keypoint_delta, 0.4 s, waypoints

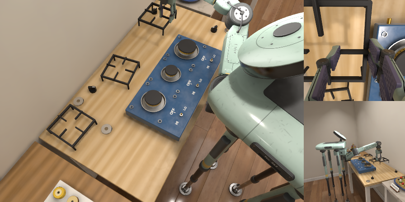R 73 804 977, 1 100 0, 87 0 -49, 49. Base. Camera 983, 0 87 50, 100 0 0

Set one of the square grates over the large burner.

R566460430507500494489500504 B500500500
